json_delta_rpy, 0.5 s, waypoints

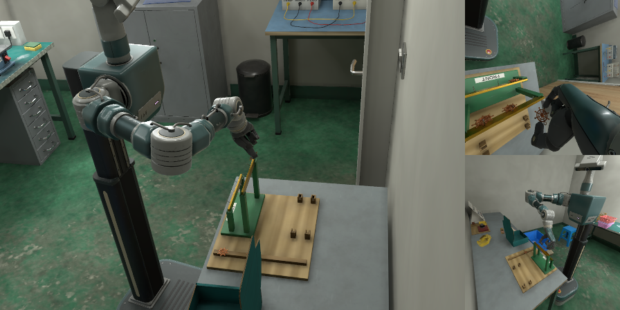R 417 89 1011, 55 -1 -83, -56 74 -38, 19, tips 17 23 107, 17 69 108, 6 44 65, -10 43 58, -22 41 52. Base. Camera 956 -1072 1938, -38 72 -58, 91 40 -10

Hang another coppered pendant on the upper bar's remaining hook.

{"arm": {"position": {"x": -48.5, "y": 2.0, "z": -24.1}, "rotation": {"roll": -4.3, "pitch": -32.9, "yaw": 6.9}, "grip": 0.04, "thumb": {"thumb_x": -0.8, "thumb_y": 4.8, "thumb_z": -1.9}, "index": {"index_x": 1.1, "index_y": -7.2, "index_z": -3.0}, "middle": {"middle_x": 0.0, "middle_y": 0.7, "middle_z": -1.0}, "ring": {"ring_x": -0.3, "ring_y": 0.3, "ring_z": -1.2}, "little": {"little_x": 0.8, "little_y": 0.7, "little_z": -1.8}}}
